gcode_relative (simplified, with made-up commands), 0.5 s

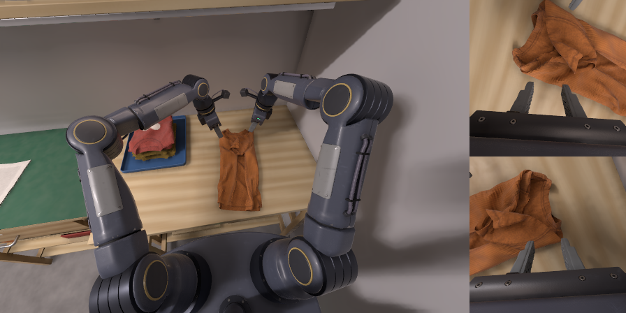R 605 -155 891, 15 23 -96, 93 -36 6, 43. L 578 -1 901, 2 -26 -97, -97 -25 4, 45. Base. Head -7 54. Camera 46 -9 1451, 58 -7 -81, -12 -99 0

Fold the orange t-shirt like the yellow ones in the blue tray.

T1 G91 G1 X4.7 Y-0.6 Z-24.2 A0.1 B2.7 C12.5 S43.0
T2 G91 G1 X34.5 Y-13.0 Z-31.9 A0.8 B-1.4 C-13.7 S45.5
